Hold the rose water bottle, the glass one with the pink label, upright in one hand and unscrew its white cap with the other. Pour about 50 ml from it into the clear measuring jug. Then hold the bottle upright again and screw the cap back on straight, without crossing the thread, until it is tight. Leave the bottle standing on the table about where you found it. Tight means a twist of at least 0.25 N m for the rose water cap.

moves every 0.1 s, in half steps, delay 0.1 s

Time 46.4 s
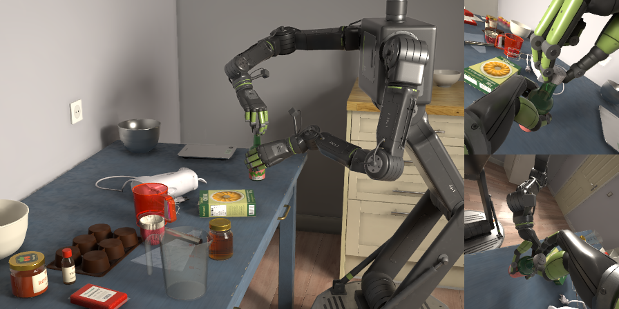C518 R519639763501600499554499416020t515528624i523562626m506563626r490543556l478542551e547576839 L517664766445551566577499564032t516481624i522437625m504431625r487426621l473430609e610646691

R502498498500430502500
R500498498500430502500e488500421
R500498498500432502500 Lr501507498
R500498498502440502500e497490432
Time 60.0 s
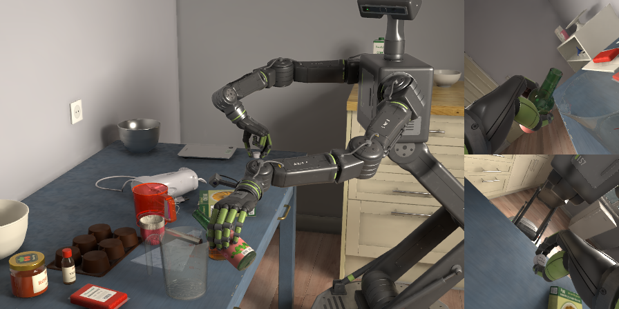C518 R519659765500600500600500494020t514527624i524561625m506562625r490543556l478542551e543600816 L493654570480582446535558574032t519482624i524438625m504432625r488428621l472433609e584625643

hold
hold
L504492504
hold
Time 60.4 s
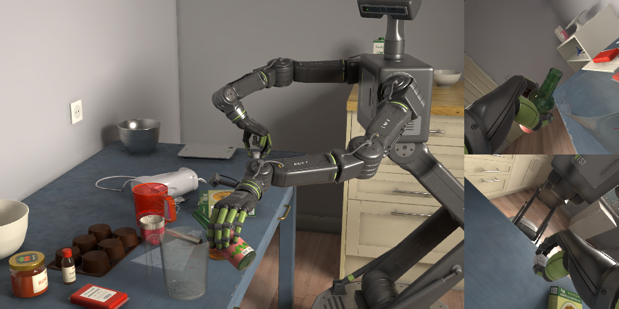C518 R519659764500600500600500494020t514527624i524561625m506562625r490543556l478542551e543600816 L493654570480581446535558574032t519482624i524438625m504432625r488428621l472433609e584625643

hold
hold
hold
hold
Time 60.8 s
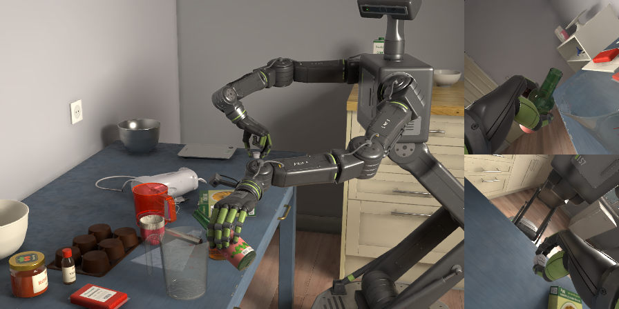C518 R519659765500600500600500494020t514527624i524561625m506562625r490543556l478542551e543600816 L493654571480581446535558574032t519482624i524438625m504432625r488428621l472433609e584625643

hold
hold
hold
hold
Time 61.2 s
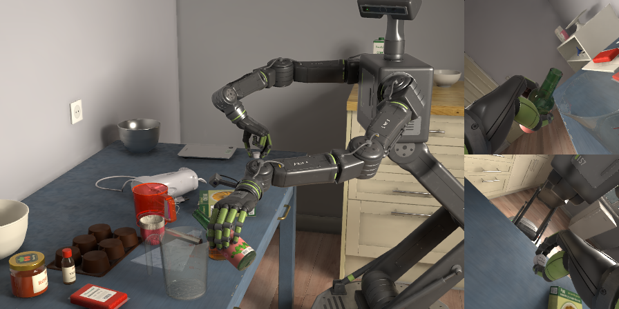C518 R519659765500600500600500494020t514527624i524561625m506562625r490543556l478542551e543600816 L493654571480581446535558574032t519482624i524438625m504432625r488428621l472433609e584625643

hold
hold
hold
hold
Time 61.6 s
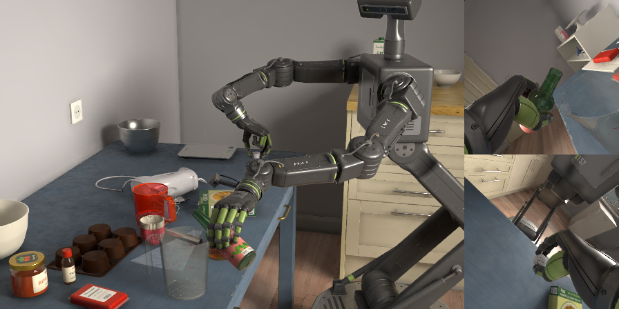C518 R519659765500600500600500494020t514527624i524561625m506562625r490543556l478542551e543600816 L493654571480581446535558574032t519482624i524438625m504432625r488428621l472433609e584625643

hold
hold
hold
hold
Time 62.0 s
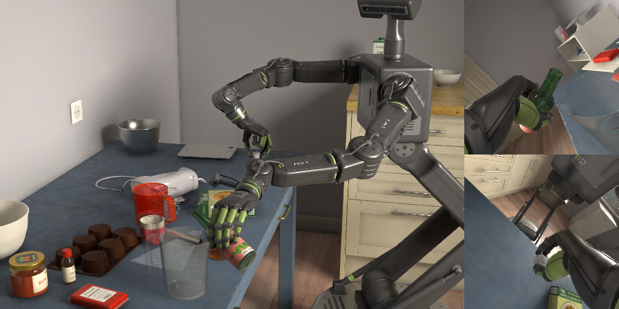C518 R519659765500600500600500494020t514527624i524561625m506562625r490543556l478542551e543600816 L493654571480581446535558574032t519482624i524438625m504432625r488428621l472433609e584625643

hold
hold
hold
hold
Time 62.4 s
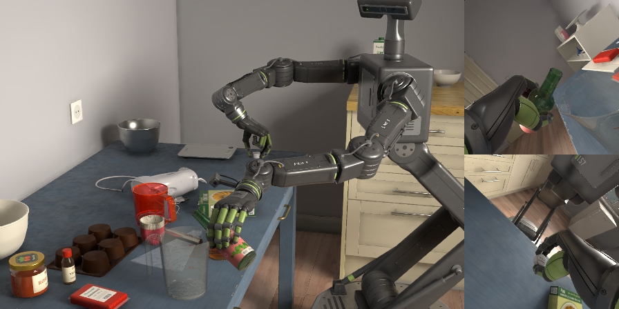C518 R519659765500600500600500494020t514527624i524561625m506562625r490543556l478542551e543600816 L493654571480581446535558574032t519482624i524438625m504432625r488428621l472433609e584625643

hold
hold
hold
hold
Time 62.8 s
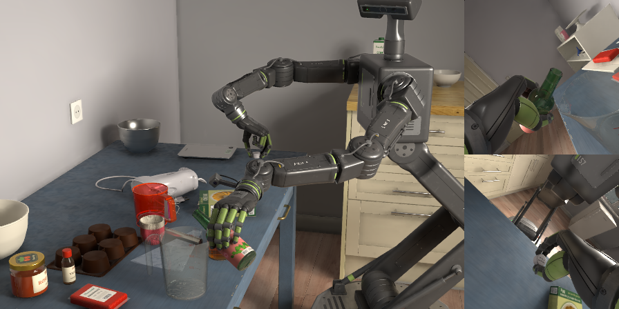C518 R519659765500600500600500494020t514527624i524561625m506562625r490543556l478542551e543600816 L493654571480581446535558574032t519482624i524438625m504432625r488428621l472433609e584625643

hold
hold
hold
hold
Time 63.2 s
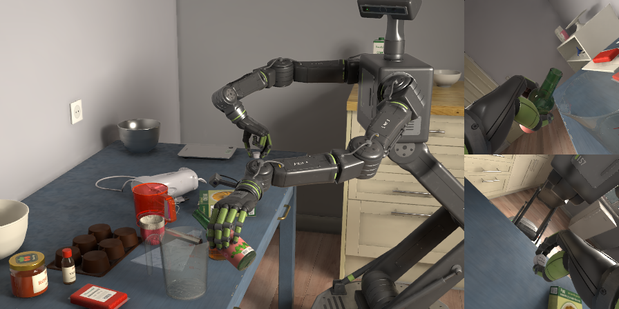C518 R519659765500600500600500494020t514527624i524561625m506562625r490543556l478542551e543600816 L493654571480581446535558574032t519482624i524438625m504432625r488428621l472433609e584625643

hold
hold
hold
hold
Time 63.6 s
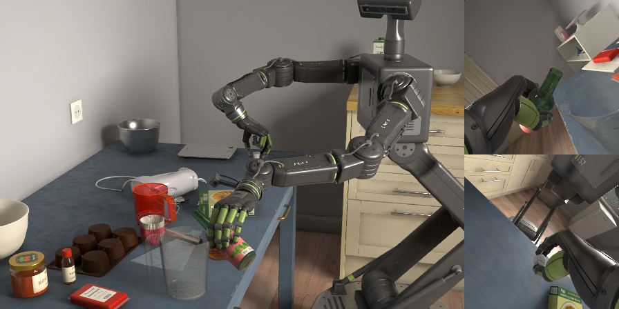C518 R519659765500600500600500494020t514527624i524561625m506562625r490543556l478542551e543600816 L493654571480581446535558574032t519482624i524438625m504432625r488428621l472433609e584625643

hold
hold
hold
hold
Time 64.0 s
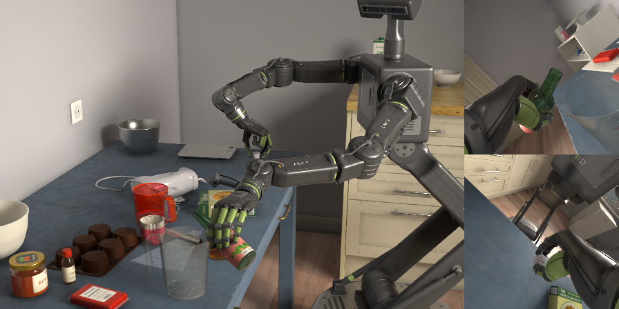C518 R519659765500600500600500494020t514527624i524561625m506562625r490543556l478542551e543600816 L493654571480581446535558574032t519482624i524438625m504432625r488428621l472433609e584625643

hold
hold
hold
Rt502522493m500490496
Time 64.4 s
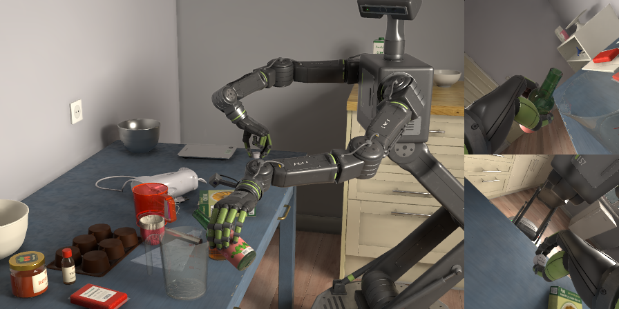C518 R519659765500600500600500494020t514527624i524561625m506562625r490543556l478542551e543600816 L493654571480581446535558574032t519482624i524438625m504432625r488428621l472433609e584625643

hold
hold
hold
hold
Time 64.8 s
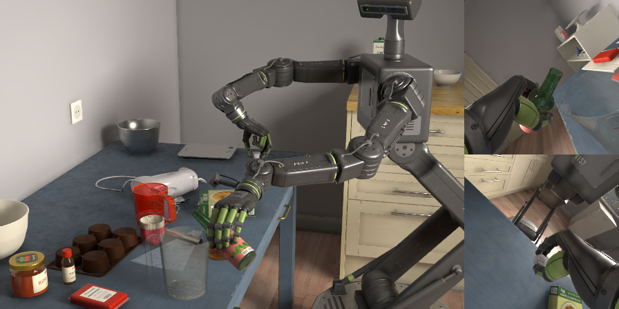C518 R519659765500600500600500494020t514527624i524561625m507562625r490543556l478542551e543600816 L493654571480581446535558574032t519482624i524438625m504432625r488428621l472433609e584625643

hold
hold
hold
hold
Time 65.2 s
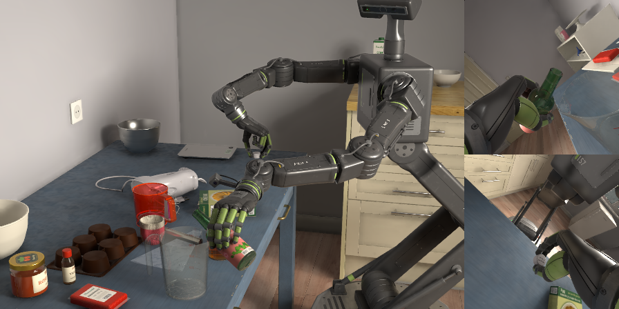C518 R519659765500600500600500494020t514527624i524561625m507562625r490543556l478542551e543600816 L493654571480581446535558574032t519482624i524438625m504432625r488428621l472433609e584625643

hold
hold
hold
hold
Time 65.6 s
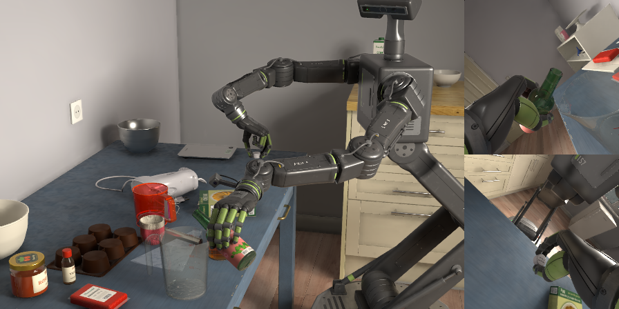C518 R519659765500600500600500494020t514527624i524561625m507562625r490543556l478542551e543600816 L493654571480581446535558574032t519482624i524438625m504432625r488428621l472433609e584625643

hold
hold
hold
hold
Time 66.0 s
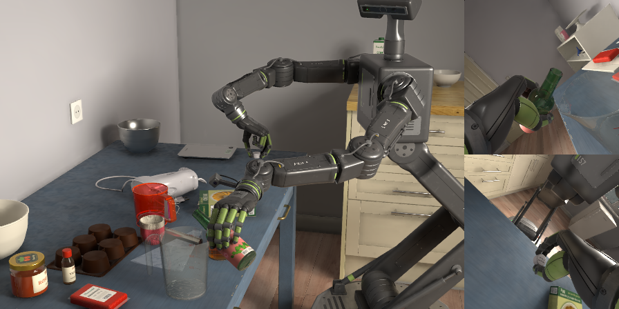C518 R519659765500600500600500494020t514527624i524561625m507562625r490543556l478542551e543600816 L493654571480581446535558574032t519482624i524438625m504432625r488428621l472433609e584625643

hold
hold
hold
hold
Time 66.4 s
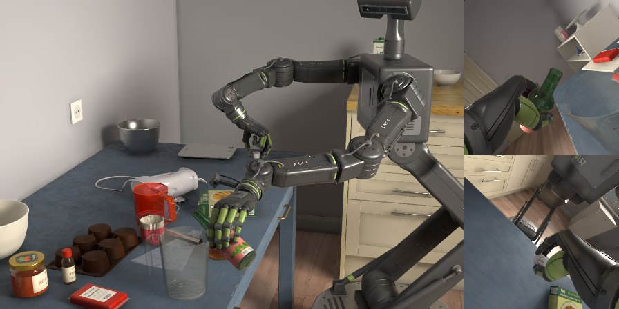C518 R519659765500600500600500494020t514527624i524561625m507562625r490543556l478542551e543600816 L493654571480581446535558574032t519482624i524438625m504432625r488428621l472433609e584625643

hold
hold
hold
hold
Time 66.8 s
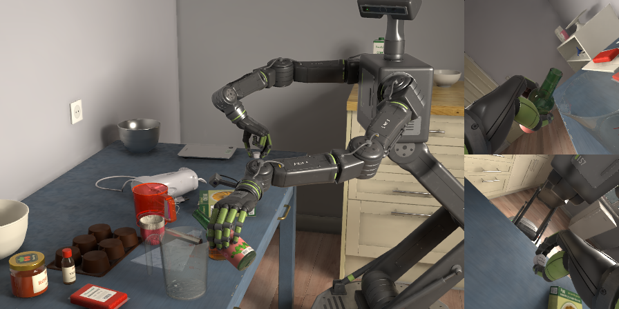C518 R519659765500600500600500494020t514527624i524561625m507562625r490543556l478542551e543600816 L493654571480581446535558574032t519482624i524438625m504432625r488428621l472433609e584625643

hold
hold
hold
hold
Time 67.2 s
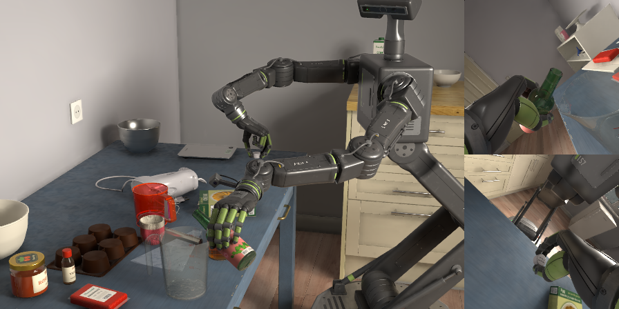C518 R519659765500600500600500494020t514527624i524561625m507562625r490543556l478542551e543600816 L493654571480581446535558574032t519482624i524438625m504432625r488428621l472433609e584625643

hold
hold
hold
hold
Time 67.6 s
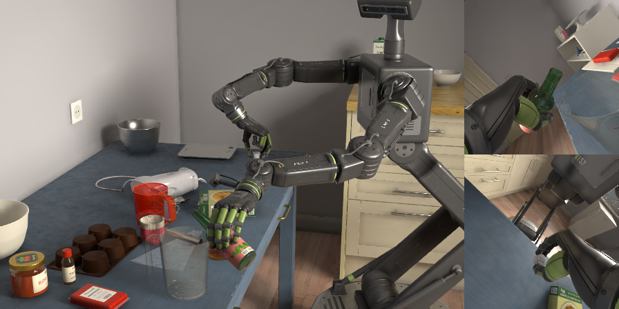C518 R519659765500600500600500494020t514527624i524561625m507562625r490543556l478542551e543600816 L493654571480581446535558574032t519482624i524438625m504432625r488428621l472433609e584625643

Rt503522493
hold
hold
hold
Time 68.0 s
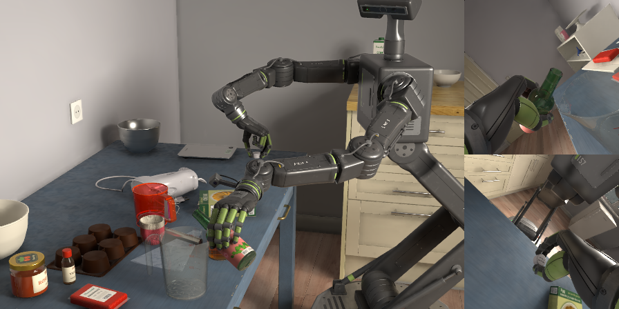C518 R519659765500600500600500494020t515527624i524561625m507562625r490543556l478542551e543600816 L493654571480581446535558574032t519482624i524438625m504432625r488428621l472433609e584625643

hold
hold
hold
hold
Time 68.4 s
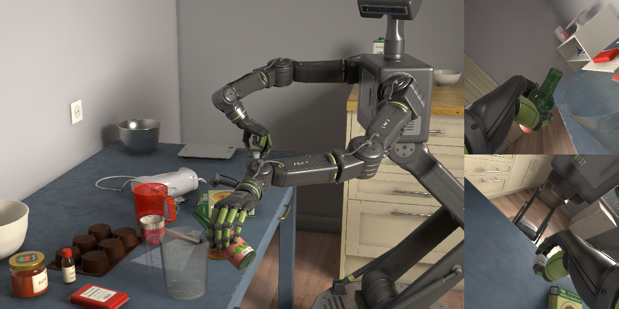C518 R519659765500600500600500494020t515527624i524561625m507562625r490543556l478542551e543600816 L493654571480581446535558574032t519482624i524438625m504432625r488428621l472433609e584625643

hold
hold
hold
hold
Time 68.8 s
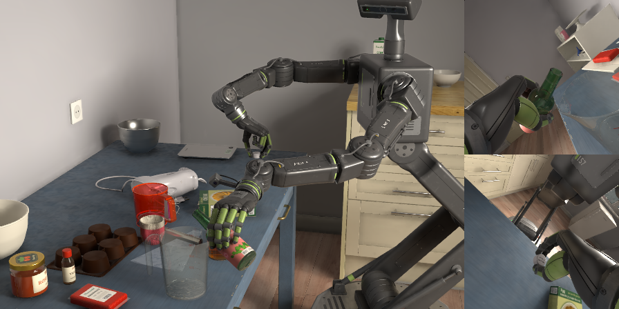C518 R519659765500600500600500494020t515527624i524561625m507562625r490543556l478542551e543600816 L493654571480581446535558574032t519482624i524438625m504432625r488428621l472433609e584625643

hold
hold
hold
hold
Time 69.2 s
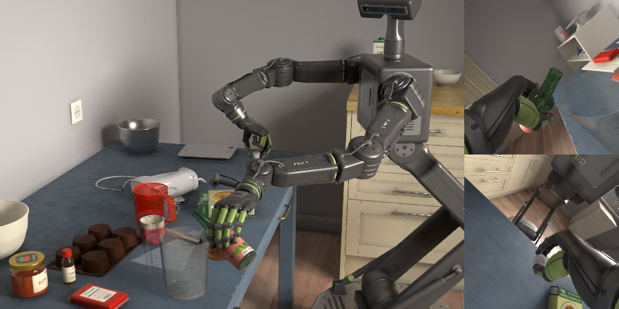C518 R519659765500600500600500494020t515527624i524561625m507562625r490543556l478542551e543600816 L493654571480581446535558574032t519482624i524438625m504432625r488428621l472433609e584625643

hold
hold
hold
hold
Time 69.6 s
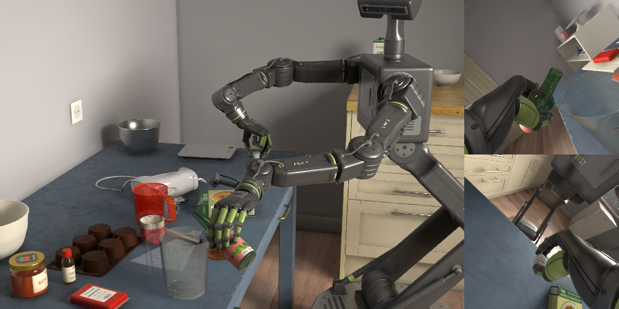C518 R519659765500600500600500494020t515527624i524561625m507562625r490543556l478542551e543600816 L493654571480581446535558574032t519482624i524438625m504432625r488428621l472433609e584625643

hold
hold
hold
hold
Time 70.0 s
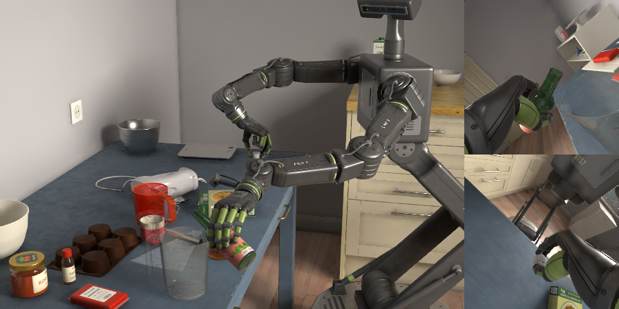C518 R519659765500600500600500494020t515527624i524561625m507562625r490543556l478542551e543600816 L493654571480581446535558574032t519482624i524438625m504432625r488428621l472433609e584625643

hold
hold
hold
hold
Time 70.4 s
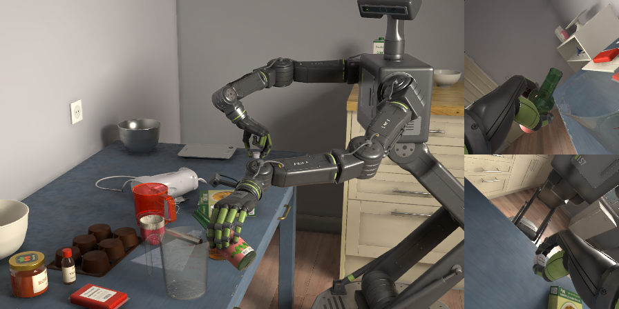C518 R519659765500600500600500494020t515527624i524561625m507562625r490543556l478542551e543600816 L493654571480581446535558574032t519482624i524438625m504432625r488428621l472433609e584625643

hold
hold
hold
hold
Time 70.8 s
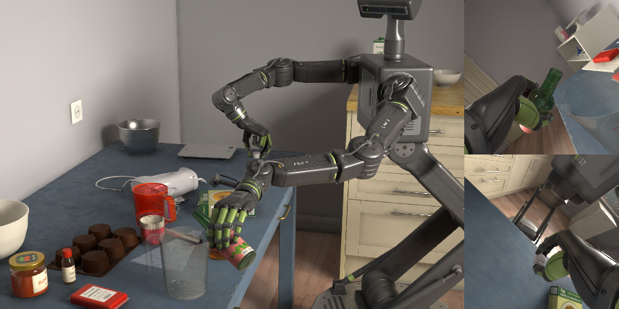C518 R519659765500600500600500494020t515527624i524561625m507562625r490543556l478542551e543600816 L493654571480581446535558574032t519482624i524438625m504432625r488428621l472433609e584625643

hold
hold
hold
hold
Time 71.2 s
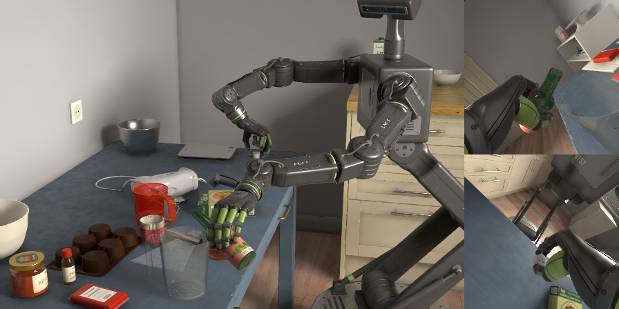C518 R519659765500600500600500494020t515527624i524561625m507562625r490543556l478542551e543600816 L493654571480581446535558574032t519482624i524438625m504432625r488428621l472433609e584625643

hold
hold
hold
hold
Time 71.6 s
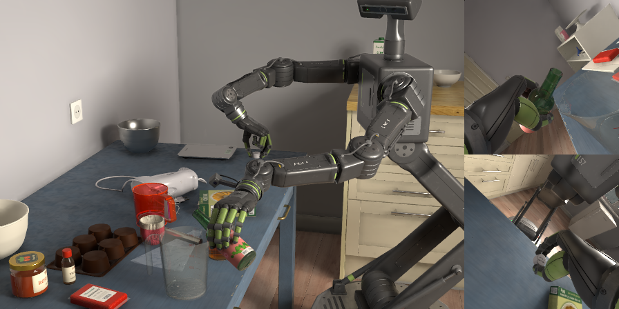C518 R519659765500600500600500494020t515527624i524561625m507562625r490543556l478542551e543600816 L493654571480581446535558574032t519482624i524438625m504432625r488428621l472433609e584625643

hold
hold
hold
hold
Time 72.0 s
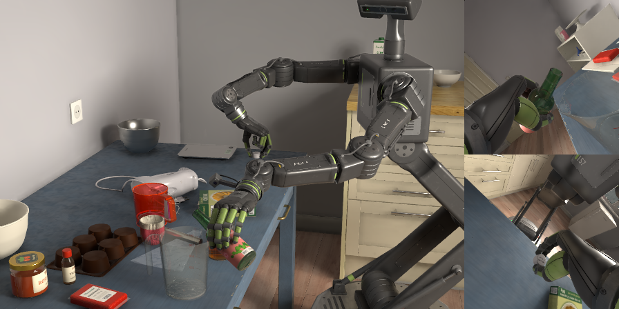C518 R519659765500600500600500494020t515527624i524561625m507562625r490543556l478542551e543600816 L493654571480581446535558574032t519482624i524438625m504432625r488428621l472433609e584625643

Rt501522493
hold
hold
hold
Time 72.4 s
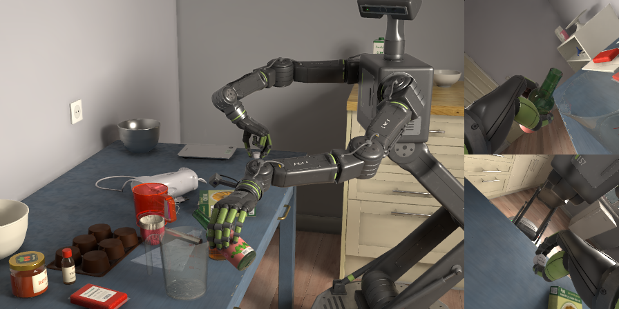C518 R519659765500600500600500494020t514527624i524561625m507562625r490543556l478542551e543600816 L493654571480581446535558574032t519482624i524438625m504432625r488428621l472433609e584625643

hold
hold
hold
hold
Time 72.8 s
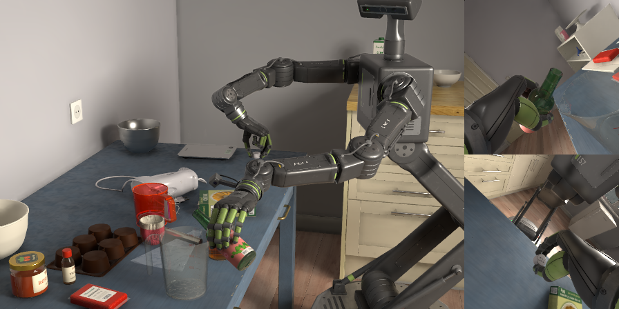C518 R519659765500600500600500494020t514527624i524561625m507562625r490543556l478542551e543600816 L493654571480581446535558574032t519482624i524438625m504432625r488428621l472433609e584625643

hold
L506496502496500496500
L510500500492500492500
L510502500489500487500
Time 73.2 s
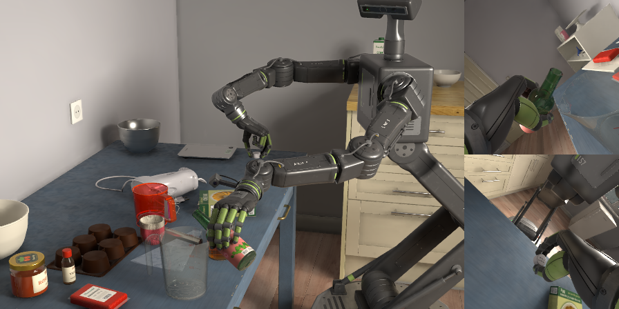C518 R519659765500600500600500494020t514527624i524561625m507562625r490543556l478542551e543600816 L494654570480581445535558574032t519482624i524438625m504432625r488428621l472433609e584625643

L508500500487500485500
L506494500487500485500
L506488500487500485500
L506486502489500487500
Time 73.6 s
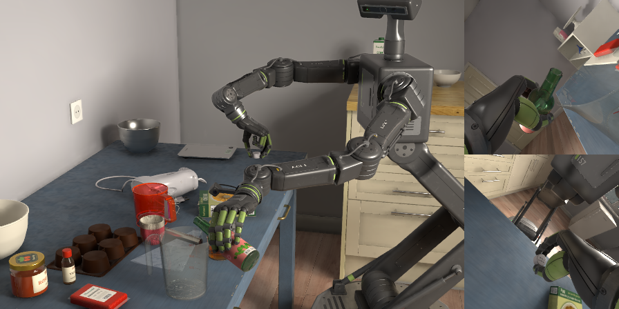C518 R519660764500600500600500494020t514527624i524561625m507562625r490543556l478542551e543600816 L495655569489577438541561568032t519482624i524438625m504432625r488428621l472433609e583626644

L506486502489500487500
L506486502489500487500
Rt503522493 L504486502491500490500
L504486502489500489500
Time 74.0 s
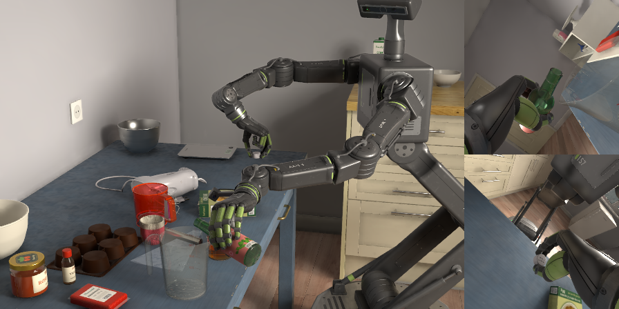C518 R519659765500600500600500494020t514527624i524561625m507562625r490543556l478542551e543600816 L496653569495573432547562563032t519482624i524438625m504432625r488428621l472433609e582625644

L504486502489500487500
L504488504493500490500
L504488504496500494500
hold
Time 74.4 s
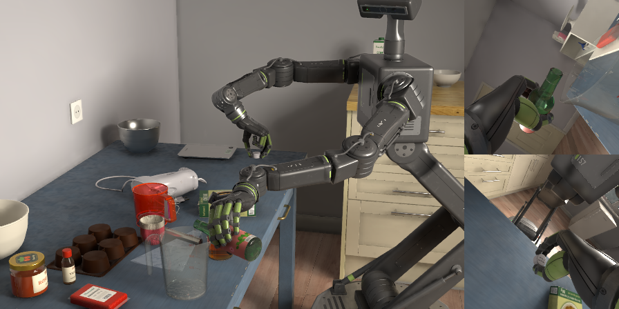C518 R519659765500600500600500494020t515527624i524561625m507562625r490543556l478542551e543600816 L496652568501568426552563558032t519482624i524438625m504432625r488428621l472433609e581625645

hold
hold
hold
hold
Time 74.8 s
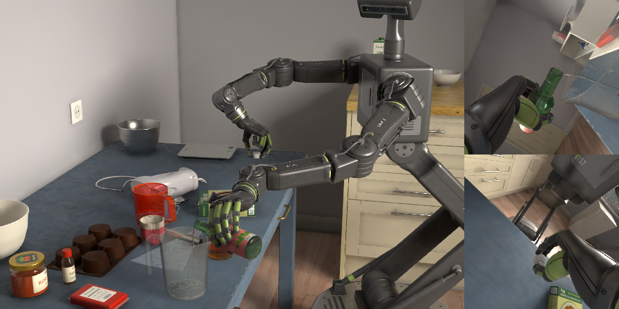C518 R519659765500600500600500494020t515527624i524561625m507562625r490543556l478542551e543600816 L496651568502567426553562557032t519482624i524438625m504432625r488428621l472433609e581625645

L504494504
L504496504504500504500
L504498504507500510500
L502500504511500515500
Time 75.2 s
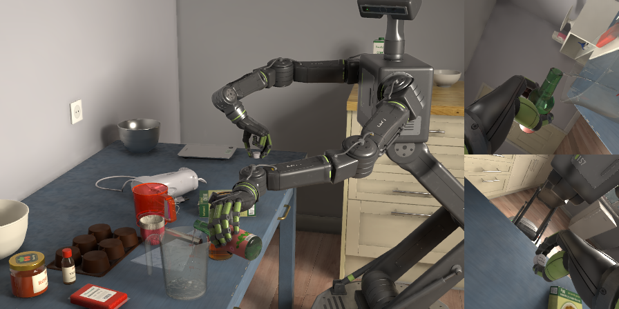C518 R519659765500600500600500494020t515527624i524561625m507562625r490543556l478542551e543600816 L496652568501568426552562558032t519482624i524438625m504432625r488428621l473433609e581625645

L500504506517500517500
L500504508519500521500
L500502508519500523500
L498494510521500523500
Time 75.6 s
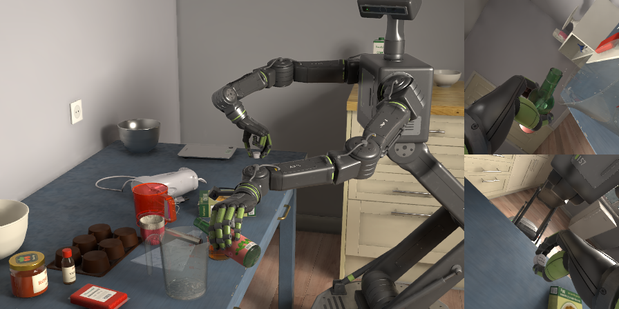C518 R519659765500600500600500494020t515527624i524561625m507562625r490543556l478542551e543600816 L496654569492575435544562565032t519482624i524438625m504432625r488428621l472433609e583626644

L498484510521500521500e504490492
L500484506513500513500
hold
L502494504
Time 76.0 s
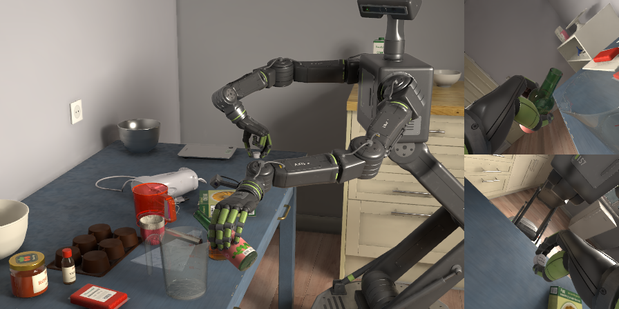C518 R519659765500600500600500494020t515527624i524561625m507562625r490543556l478542551e543600816 L494654570480581445535558574032t519482624i524438625m504432625r488428621l472433609e585625643

hold
hold
hold
hold
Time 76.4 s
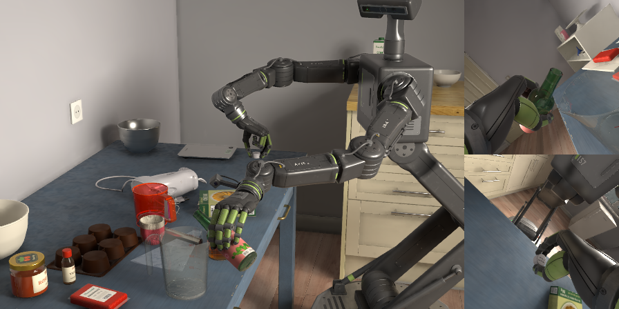C518 R519660765500600500600500494020t515527624i524561625m507562625r490543556l478542551e543600816 L494654570480581446535558574032t519482624i524438625m504432625r488428621l472433609e585625643

hold
hold
hold
hold
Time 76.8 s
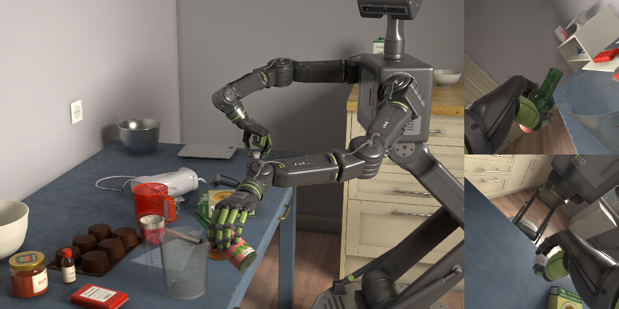C518 R519660765500600500600500494020t515527624i524561625m507562625r490543556l478542551e543600816 L494654570480581446535558574032t519482624i524438625m504432625r488428621l472433609e585625643

hold
hold
hold
hold
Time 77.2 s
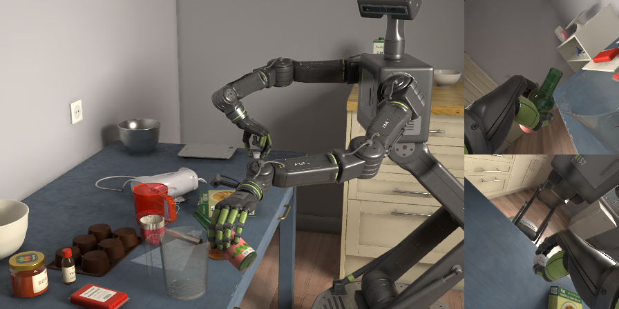C518 R519659765500600500600500494020t515527624i524561625m507562625r490543556l478542551e543600816 L494654570480581446535558574032t519482624i524438625m504432625r488428621l472433609e585625643

hold
hold
hold
hold
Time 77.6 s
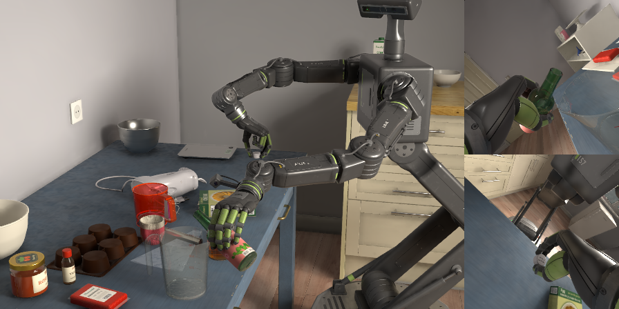C518 R519659765500600500600500494020t515527624i524561625m507562625r490543556l478542551e543600816 L494654570480581446535558574032t519482624i524438625m504432625r488428621l472433609e585625643

hold
hold
hold
hold
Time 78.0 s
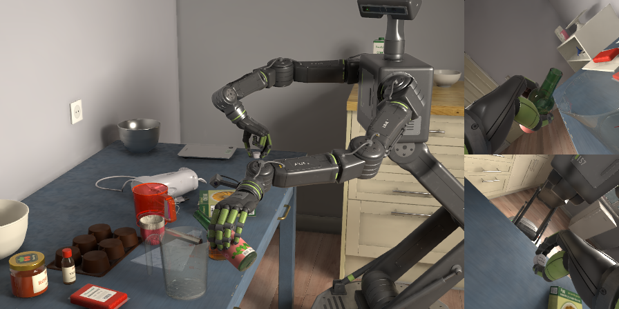C518 R519659765500600500600500494020t515527624i524561625m507562625r490543556l478542551e543600816 L494654570480581446535558574032t519482624i524438625m504432625r488428621l472433609e585625643

hold
hold
hold
hold
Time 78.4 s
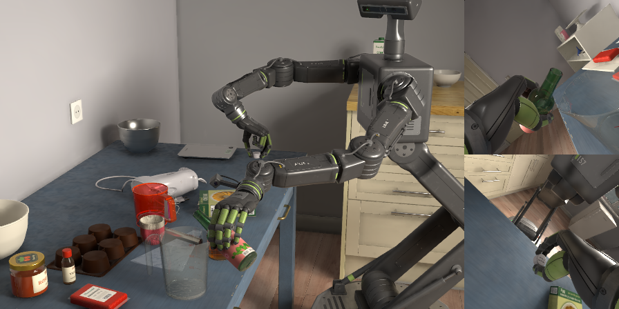C518 R519659765500600500600500494020t515527624i524561625m507562625r490543556l478542551e543600816 L494654570480581446535558574032t519482624i524438625m504432625r488428621l472433609e585625643

hold
hold
hold
hold
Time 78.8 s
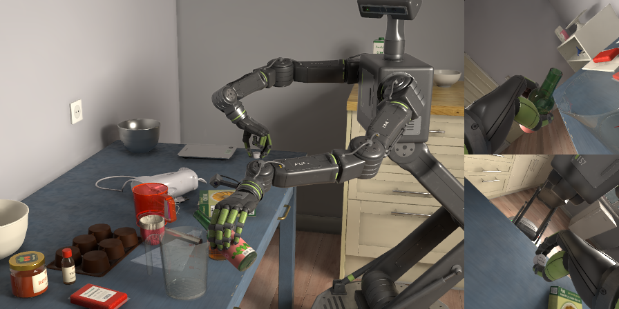C518 R519659765500600500600500494020t515527624i524561625m507562625r490543556l478542551e543600816 L494654570480581446535558574032t519482624i524438625m504432625r488428621l472433609e585625643

hold
hold
hold
hold
